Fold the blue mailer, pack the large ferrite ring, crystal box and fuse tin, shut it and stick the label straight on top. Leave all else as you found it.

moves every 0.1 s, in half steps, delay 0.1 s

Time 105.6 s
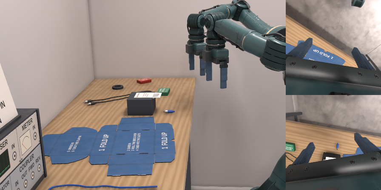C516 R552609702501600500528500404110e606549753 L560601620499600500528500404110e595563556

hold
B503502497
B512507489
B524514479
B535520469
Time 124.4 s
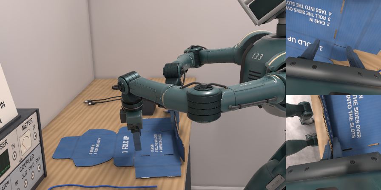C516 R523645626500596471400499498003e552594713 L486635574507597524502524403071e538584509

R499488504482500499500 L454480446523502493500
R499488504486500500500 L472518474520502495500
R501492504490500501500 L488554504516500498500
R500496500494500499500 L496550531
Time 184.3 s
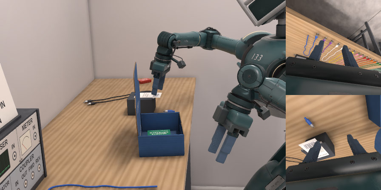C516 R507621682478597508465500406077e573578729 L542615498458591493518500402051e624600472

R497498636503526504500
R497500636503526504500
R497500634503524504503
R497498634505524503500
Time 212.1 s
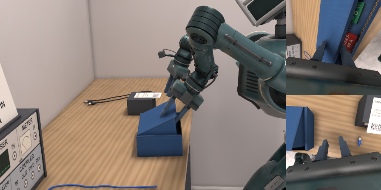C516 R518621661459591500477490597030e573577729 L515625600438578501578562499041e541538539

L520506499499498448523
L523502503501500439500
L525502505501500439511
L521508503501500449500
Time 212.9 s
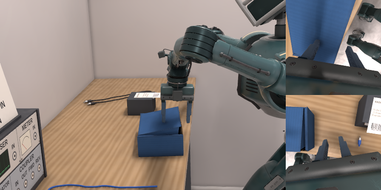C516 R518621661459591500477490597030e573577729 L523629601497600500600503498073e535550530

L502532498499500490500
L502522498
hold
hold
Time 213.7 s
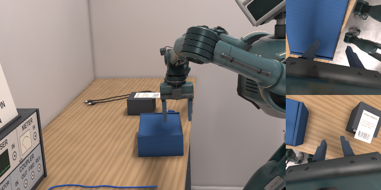C516 R517616673451587507452467581039e583578733 L524622594499600498599500490072e538548524

R492502596557428518500 L481452365482566505500
R491536594557428516500 L480466357483570507482e558502395
R494552586553434515500 L479484355483570510500e566514394
R496548571542446514500 L480498361484568512487e572530393
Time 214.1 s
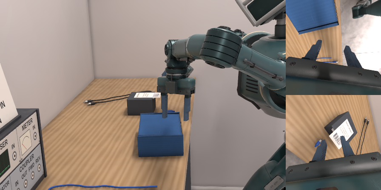C516 R515621694436576510428436527039e607583737 L520615564490599488582501442054e551549500

R498528541525468508500 L482504377485560510500e570538407
L486506401487548508500e564534426
R498502500502498500500 L492504443493528505500
L497502480496510503500
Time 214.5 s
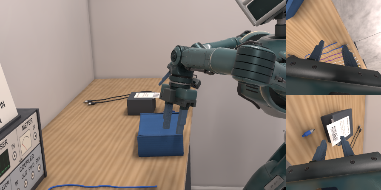C516 R515625699432572509428431509039e615584737 L517615543479597486557500418050e563556485

hold
hold
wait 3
L498500500
hold
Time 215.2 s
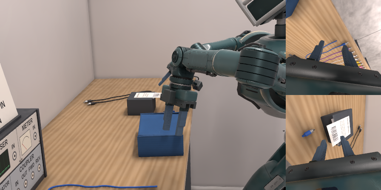C516 R515625699432573509428431509039e614584737 L517615543479597485556500417050e563556485

hold
hold
R478520503
R459538508
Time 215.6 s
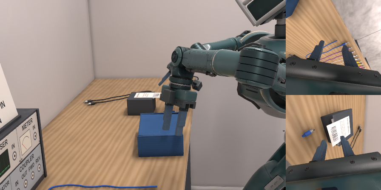C516 R513626699432573509428431509039e612584737 L517615543479597485556500417050e563556485

R459540508
R471530506500500500481
R484504502
R492482499500500500474
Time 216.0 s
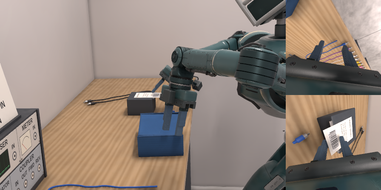C516 R506632700432573509428432509026e606584737 L516615543479597485556500417050e563556485

R494472501
R490476501500500502483 L498500500
hold
hold
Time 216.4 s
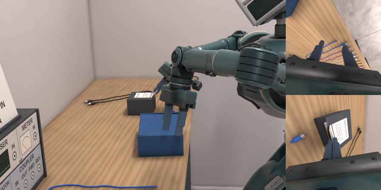C516 R505628700432573509428431509000e605583737 L516615543479597485556500417050e563556485

R498498500
R498494500
R498470500
R500442500
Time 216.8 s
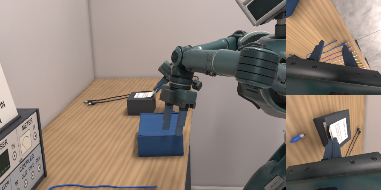C516 R505625701432573509428431509000e605583737 L516615543479597485556500417050e563556485

R504428499501500508500
R506426499502500514500
R508432499502500516500
R506442499500500514500
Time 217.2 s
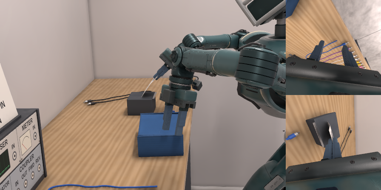C516 R506609700426566510434425508000e609583737 L516615543479597485556500417050e563556485

R504468499501500508500
R500490500
hold
hold
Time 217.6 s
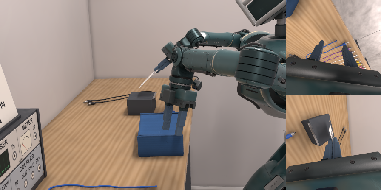C516 R507605700424564510437423508000e610583737 L516615543479597485556500417050e563556485

R491500465500498502500
R479500426500496502500
R473500399500496502500
R471502383500494502500e380474481 Le500500500
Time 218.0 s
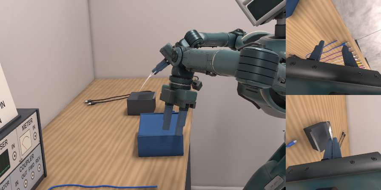C516 R503605687423563509438422506000e596581737 L516615543479597485556500417050e563556485

R476502372498494502500e370466466
R483498369499494504500
R504502372501494504500
R523502376501494506500
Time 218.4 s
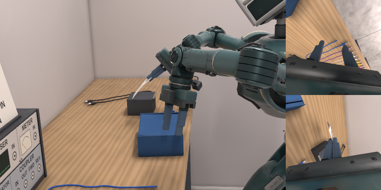C516 R500605658421561505439421503000e568575727 L516615543479597485556500417050e563556485

R532502374499492510500e391478417
R536504372499492510500
R536506374499494508500
R535514376499496506500e407480362
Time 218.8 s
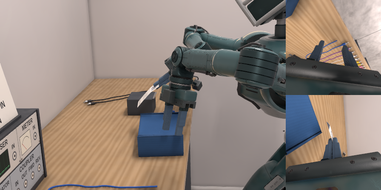C516 R508606631416555501445416501000e544571705 L516615543479597485556500417050e563556485

R531536378e428456347
R523552390e454446347
R513544434e480464404
R507528479e497482462
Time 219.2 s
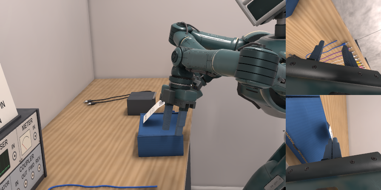C516 R513615609415553501447415500000e533562675 L516616543479597485556500417050e563556485

R512526500e501486480
R520532499e500484472
R522536499e499488468
R518538501e496504472
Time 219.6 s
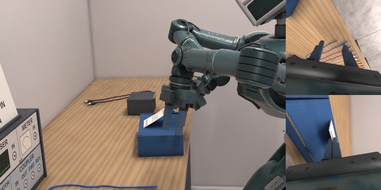C516 R516622609416554501446416500000e533559670 L516615543479597485556500417050e563556485

R510536501
R506534499
R504524499
R502510500500500500514
